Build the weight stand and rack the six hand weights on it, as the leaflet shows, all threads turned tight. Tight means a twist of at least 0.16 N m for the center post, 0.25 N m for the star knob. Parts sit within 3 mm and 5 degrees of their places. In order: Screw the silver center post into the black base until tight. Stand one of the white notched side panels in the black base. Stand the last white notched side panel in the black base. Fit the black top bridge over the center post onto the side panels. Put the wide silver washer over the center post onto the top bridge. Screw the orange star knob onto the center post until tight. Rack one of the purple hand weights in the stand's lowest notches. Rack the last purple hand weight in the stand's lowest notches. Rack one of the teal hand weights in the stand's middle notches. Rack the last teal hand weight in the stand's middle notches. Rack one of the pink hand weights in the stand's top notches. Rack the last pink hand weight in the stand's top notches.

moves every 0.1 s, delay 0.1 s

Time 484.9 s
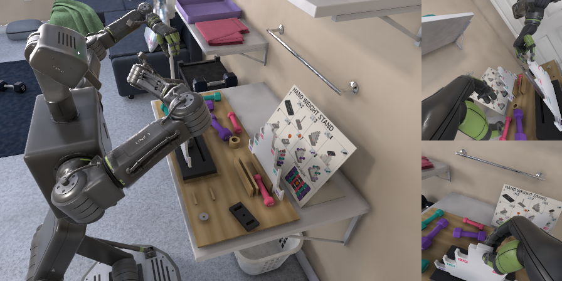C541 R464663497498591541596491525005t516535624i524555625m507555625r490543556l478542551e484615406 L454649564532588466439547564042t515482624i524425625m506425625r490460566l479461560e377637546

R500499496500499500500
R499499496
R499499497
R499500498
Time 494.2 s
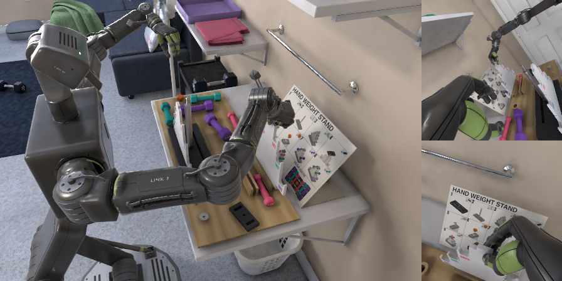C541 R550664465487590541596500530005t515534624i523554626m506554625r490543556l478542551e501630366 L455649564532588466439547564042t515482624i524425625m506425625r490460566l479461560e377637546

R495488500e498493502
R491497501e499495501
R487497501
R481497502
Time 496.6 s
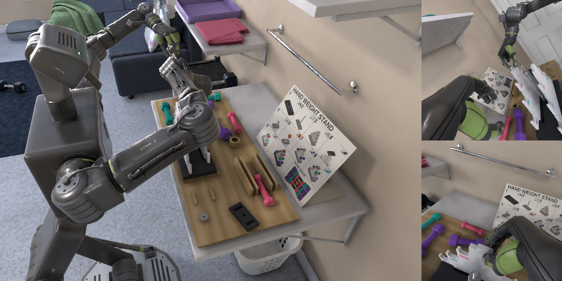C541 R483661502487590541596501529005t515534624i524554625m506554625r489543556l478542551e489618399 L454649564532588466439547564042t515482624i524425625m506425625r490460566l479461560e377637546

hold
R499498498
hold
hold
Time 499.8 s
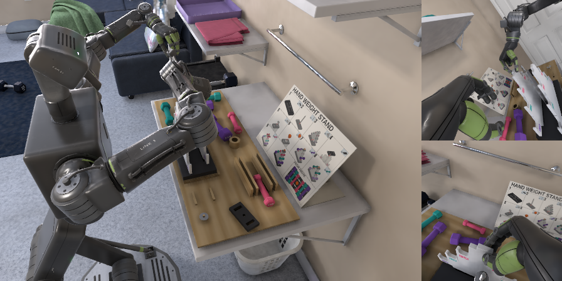C541 R483666505487591540596501529005t515534624i524554625m506554624r489543556l478542551e488621403 L454649564532588466439547564042t515482624i524425625m506425625r490460566l479461560e377637546

hold
hold
hold
R499495498
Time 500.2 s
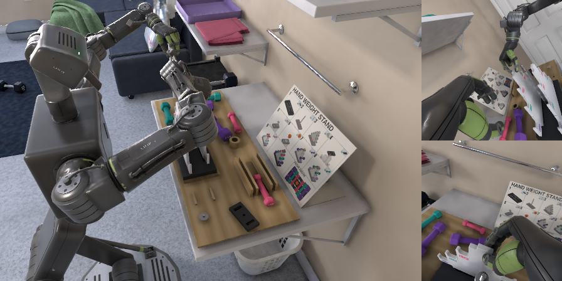C541 R483666505487591540596501529005t515534624i524554625m506554624r489543556l478542551e488621403 L454649564532588466439547564042t515482624i524425625m506425625r490460566l479461560e377637546

R499493498
R500491498
R500490498
R499490498
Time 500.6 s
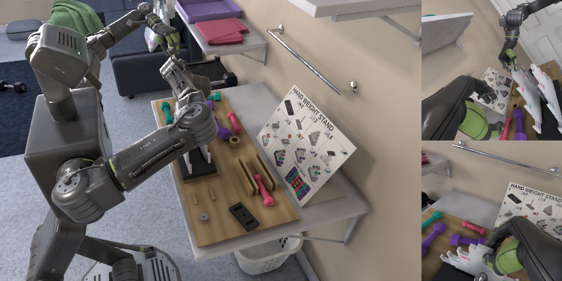C541 R483664505487591540596501529005t515534624i524554625m506554624r489543556l478542551e488621403 L455649564532588466439547564042t515482624i524425625m506425625r490460566l479461560e377637546

R498491498
R499493498
hold
hold
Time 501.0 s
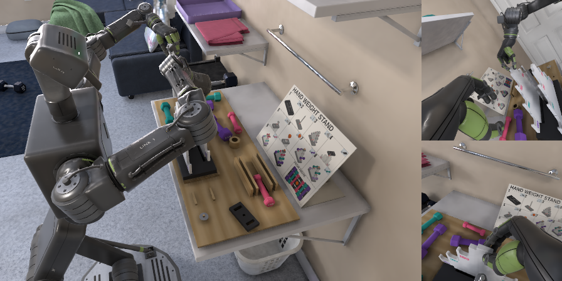C541 R483661505487591540596501529005t515534624i524554625m506554624r489543556l478542551e487619403 L454649564532588466439547564042t515482624i524425625m506425625r490460566l479461560e377637546

hold
R499498498
R499499498
R498500497
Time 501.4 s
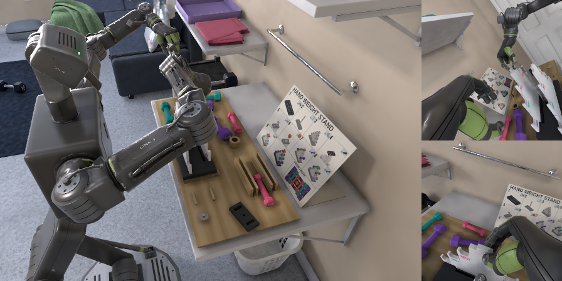C541 R483662505487591540596501529005t515534624i524554625m506554624r489543556l478542551e487619403 L455649564532588466439547564042t515482624i524425625m506425625r490460566l479461560e377637546

R498500496
R499499495
R499499495
R499499494
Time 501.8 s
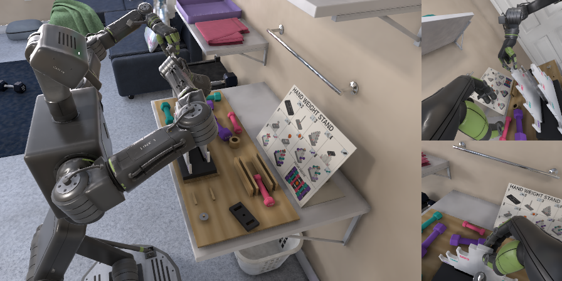C541 R483662504487591540596501529005t515534624i524554625m506554624r489543556l478542551e488620403 L454649564532588466439547564042t515482624i524425625m506425625r490460566l479461560e377637546

R499499494
R499499495
R499499496499500500500
R499500496
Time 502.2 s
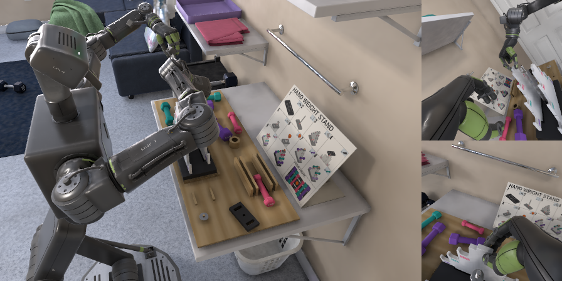C541 R483663503487591540596501529005t515534624i524554625m506554624r489543556l478542551e489620401 L455649564532588466439547564042t515482624i524425625m506425625r490460566l479461560e377637546

hold
R498500498t502515495i498494498
R498501499
R498502499
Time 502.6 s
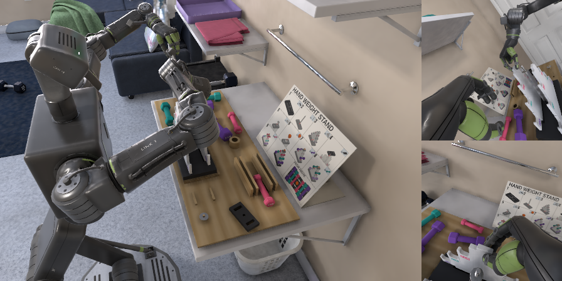C541 R482664502487591539596501529005t515534624i524554626m506554624r489543556l478542551e489620401 L454649564532588466439547564042t515482624i524425625m506425625r490460566l479461560e377637546

R499503499
R499503501
R500501502
R500500502
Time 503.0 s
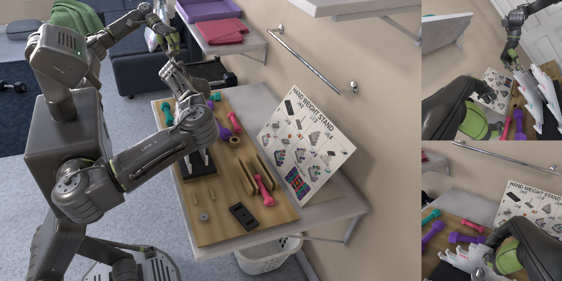C541 R482666503487591539596501529005t516534624i523554626m506554624r489543556l478542551e489621402 L454649564532588466439547564042t515482624i524425625m506425625r490460566l479461560e377637546

R500500502
R501500502
R501501503
R500501502
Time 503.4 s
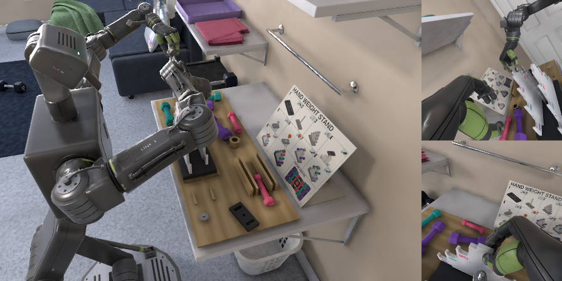C541 R483666505487591539596501529005t516534624i523554626m506554624r489543556l478542551e488622403 L454649564532588466439547564042t515482624i524425625m506425625r490460566l479461560e377637546

R499498498
R498498498
R499498499
hold
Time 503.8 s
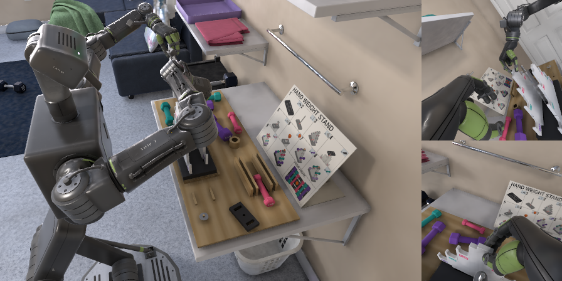C541 R483666505487591539596501529005t516534624i523554626m506554624r489543556l478542551e488622403 L455649564532588466439547564042t515482624i524425625m506425625r490460566l479461560e377637546

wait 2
R499496500
R499493500
R499491499
R499490498
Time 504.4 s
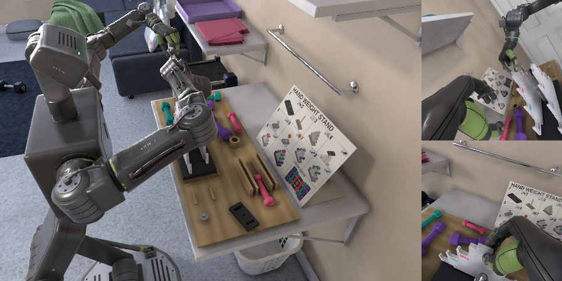C541 R483665505487591539596501529005t516534624i524555626m506554624r489543556l478542551e488622404 L455649564532588466439547564042t515482624i524425625m506425625r490460566l479461560e377637546

R499490497
R499491498
R499494498
R499496498
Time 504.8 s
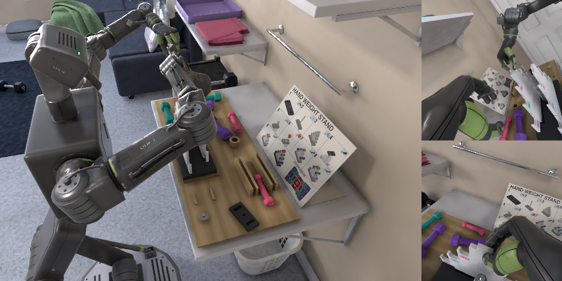C541 R483662505487591539596501529005t516534624i524555626m506554624r489543556l478542551e487620404 L454649564532588466439547564042t515482624i524425625m506425625r490460566l479461560e377637546

hold
hold
hold
R499498498
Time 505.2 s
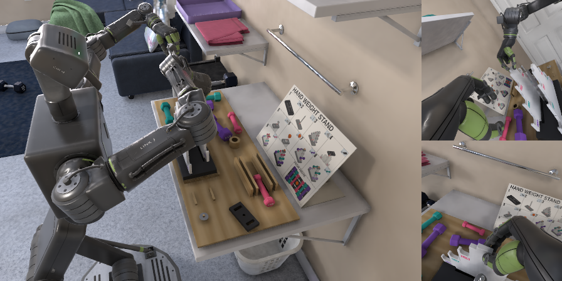C541 R483662505487591539596501529005t516534624i524555626m506554624r489543556l478542551e487620404 L455649564532588466439547564042t515482624i524425625m506425625r490460566l479461560e377637546

R500499497
R500500497
R499500496500499500500
R499499495
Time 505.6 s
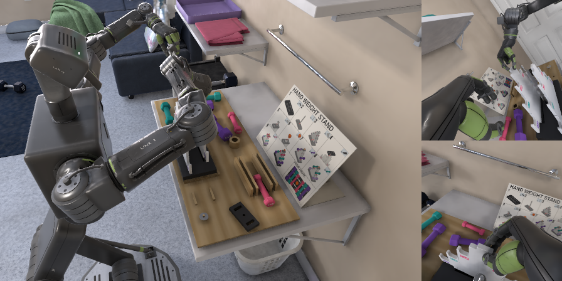C541 R483662505487591539596501530005t516534624i524555626m506554624r489543556l478542551e488620403 L454649564532588466439547564042t515482624i524425625m506425625r490460566l479461560e377637546

R500499495500499499500
R500499495
R500499495500499500500
R500499495
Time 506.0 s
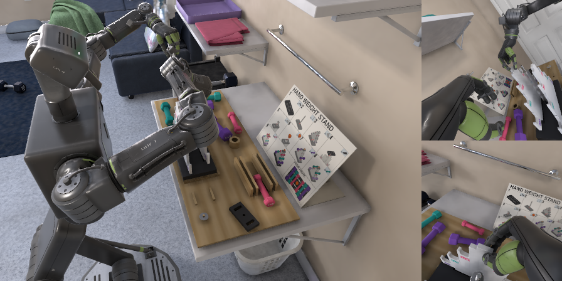C541 R483663503487591538595500531005t516534624i524555626m506554624r489543556l478542551e488621402 L455649564532588466439547564042t515482624i524425625m506425625r490460566l479461560e377637546

R499500495500499500500t500514495i499493497m499493497
R499500496
R500499497
R499500498
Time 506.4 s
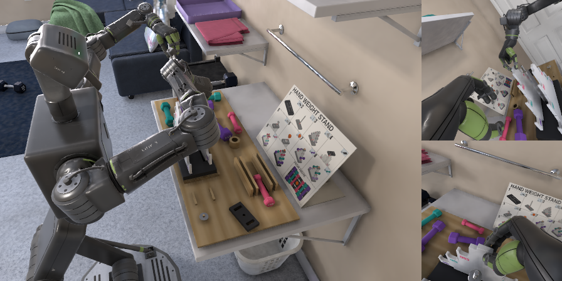C541 R483664502486591538595501532005t515534624i524554625m506554625r489543556l478542551e489621401 L455649564532588466439547564042t515482624i524425625m506425625r490460566l479461560e377637546

R499502499
R499503500
R499502501
R498501502
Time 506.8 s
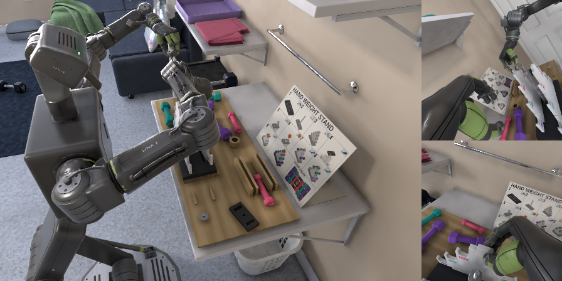C541 R483665503486591538595501532005t514534624i524554625m506555625r489543556l478542551e489622401 L454649564532588466439547564042t515482624i524425625m506425625r490460566l479461560e377637546

R498500503
R498501504
R498502504
R499498498t502514496i499495498
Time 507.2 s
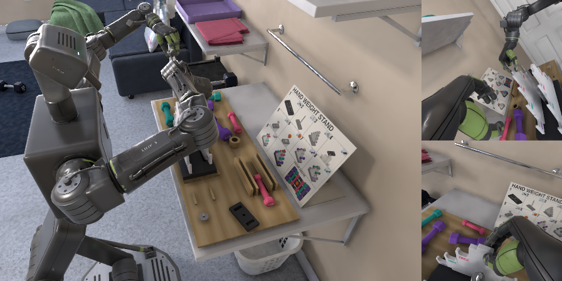C541 R483665504487591538595500532005t515534624i524554625m506554625r489543556l478542551e489623403 L454649563532588466439547564042t515482624i524425625m506425625r490460566l479461560e377637546

hold
hold
hold
hold
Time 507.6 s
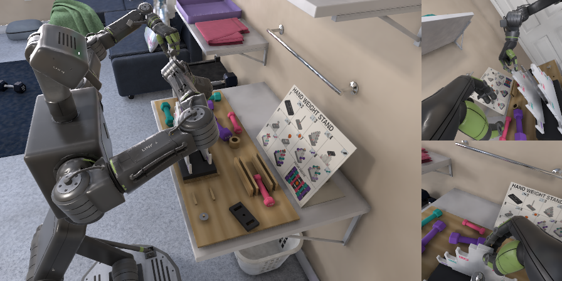C541 R484665504486591538595501532005t515534624i524554625m506555625r489543556l478542551e489623402 L455649564532588466439547564042t515482624i524425625m506425625r490460566l479461560e377637546

hold
R500495498
R500493498
R500491498
R499491498
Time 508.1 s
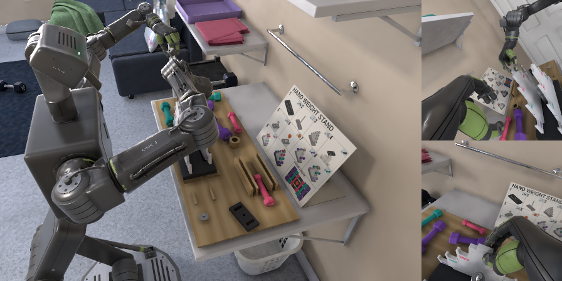C541 R483665504486591538595501532005t515534624i524554625m506555625r489543556l478542551e489622402 L454649564532588466439547564042t515482624i524425625m506425625r490460566l479461560e377637546

R499491498
R499491498
hold
hold
